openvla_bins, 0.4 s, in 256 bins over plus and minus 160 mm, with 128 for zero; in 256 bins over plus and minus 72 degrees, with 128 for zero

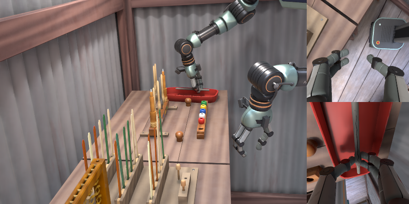R 223 -65 1731, 36 80 48, 26 -58 77, 8, tips 0 -14 144, 12 12 146, -12 12 147. L 287 135 1032, -1 84 53, 93 -18 31, 41, tips 0 30 146, 12 -28 147, -12 -28 146. Base. Camera 613, -7 -93 -35

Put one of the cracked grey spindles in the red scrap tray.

135 142 143 126 135 125 0 128 128 128 128 128 128 128 128 128 128 128 128 128 128 128 83 128 128 128 128 128 128 128 128 128 128 128 128
